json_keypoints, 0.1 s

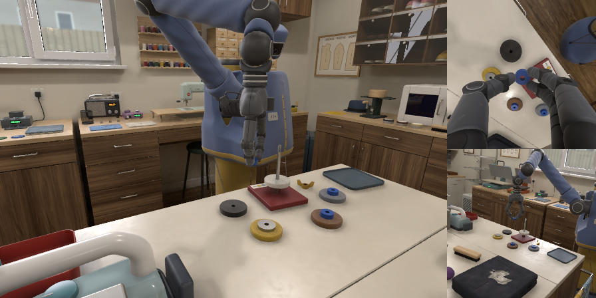R 508 -643 1029, 0 0 -100, -49 87 0, 20, tips 0 -22 176, 15 20 178, -15 21 178. Base. Camera 920 -1145 1242, -69 67 -29, 69 72 1
{"arm": {"points": [508.1, -643.1, 1148.6, 517.7, -660.5, 1028.5, 497.7, -625.3, 1028.6], "thumb": [0.0, -22.4, 176.4], "index": [15.2, 20.4, 178.2], "middle": [-15.2, 20.6, 177.9]}, "base": [0.0, 0.0, 0.000]}

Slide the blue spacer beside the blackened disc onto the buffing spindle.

{"arm": {"points": [514.9, -613.3, 1191.5, 520.6, -623.5, 1071.4, 508.0, -601.2, 1071.7], "thumb": [0.0, -14.1, 173.8], "index": [15.2, 13.5, 176.2], "middle": [-15.2, 14.6, 175.9]}}
